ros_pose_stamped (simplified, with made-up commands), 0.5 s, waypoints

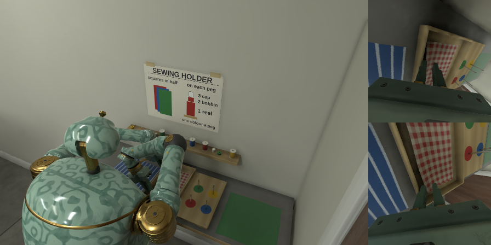R 385 -2 849, 0 -50 -86, 0 -86 50, 16. L 554 2 846, 1 -49 -87, 1 -87 49, 15. Base. Camera -267 -500 1749, 76 36 -53, 43 -90 1
right_pose: {position: {x: 0.3846, y: -0.0024, z: 0.8487}, orientation: {x: 0.965, y: 0.000, z: -0.002, w: 0.262}}
right_gripper: {position: 0.0164}
left_pose: {position: {x: 0.5537, y: 0.0017, z: 0.8462}, orientation: {x: 0.967, y: 0.005, z: 0.002, w: 0.255}}
left_gripper: {position: 0.0149}
base: {forward: 0.0000, left: 0.0000, turn_left: 0.000}

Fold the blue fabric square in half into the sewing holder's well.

right_pose: {position: {x: 0.3849, y: 0.0223, z: 0.8891}, orientation: {x: 0.980, y: 0.000, z: -0.001, w: 0.200}}
right_gripper: {position: 0.0300}
left_pose: {position: {x: 0.5540, y: 0.0258, z: 0.8870}, orientation: {x: 0.981, y: 0.005, z: 0.000, w: 0.193}}
left_gripper: {position: 0.0298}
